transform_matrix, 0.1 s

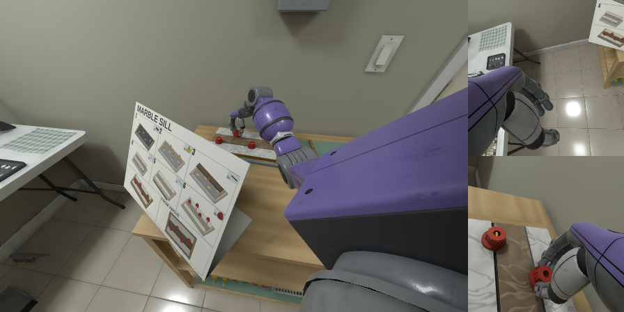R 561 -549 50, -1 0 -100, 98 -18 -1, 20, tips 15 30 124, 24 65 125, 7 65 124, -10 40 65. L 558 292 435, -37 20 -91, -79 44 42, 30, tips 15 -24 125, 23 -69 125, 6 -69 125, -10 -40 66. Base. Head -49 41. Camera 154 -63 459, 50 -56 -66, -75 -66 0
right matrix: 0.181 0.984 -0.007 0.561 0.984 -0.181 -0.001 -0.549 -0.002 -0.007 -1.000 0.050; gripper: 0.020; thumb: 0.015 0.030 0.124; index: 0.024 0.065 0.125; middle: 0.007 0.065 0.124; ring: -0.010 0.040 0.065
left matrix: -0.486 -0.793 -0.367 0.558 -0.874 0.441 0.204 0.292 0.000 0.420 -0.907 0.435; gripper: 0.030; thumb: 0.015 -0.024 0.125; index: 0.023 -0.069 0.125; middle: 0.006 -0.069 0.125; ring: -0.010 -0.040 0.066
base: 0.000 0.000 0.000
head: -0.847 0.721

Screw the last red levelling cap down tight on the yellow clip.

right matrix: 0.551 0.834 -0.005 0.562 0.834 -0.551 0.003 -0.549 0.000 -0.006 -1.000 0.049; gripper: 0.004; thumb: 0.016 0.040 0.120; index: 0.023 0.060 0.123; middle: 0.006 0.060 0.123; ring: -0.010 0.040 0.062
left matrix: -0.486 -0.793 -0.367 0.558 -0.874 0.441 0.204 0.292 0.000 0.420 -0.908 0.435; middle: 0.006 -0.069 0.126
head: -0.845 0.721
